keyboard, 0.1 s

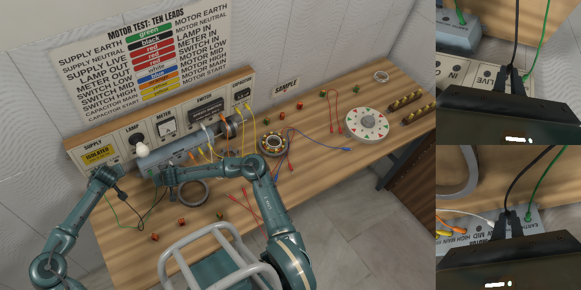R -230 1225 686, -28 82 50, -87 0 -49, 12. L -409 1094 613, -28 82 50, -87 0 -49, 12. Base. Camera 1288, -1 83 56, 100 1 0

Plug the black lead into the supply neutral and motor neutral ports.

R> x12 L> x12
